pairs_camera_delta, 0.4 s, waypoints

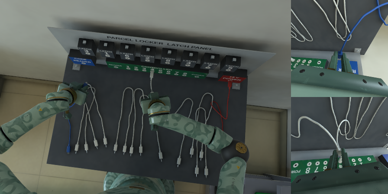R 32 -2 1109, -8 -33 94, -99 16 -3, 13. L -270 -42 1119, 22 -30 93, -91 -40 9, 13. Base. Camera 1203, 0 -21 -98

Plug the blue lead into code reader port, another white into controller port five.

R: position x=+22 y=-57 z=+18 rotation rx=+0.8 ry=+4.0 rz=+16.2 grip=-13 | L: position x=-10 y=-61 z=+20 rotation rx=+0.6 ry=-3.9 rz=-16.3 grip=-13 | base forward=+0 left=+0 turn_left=+0.0
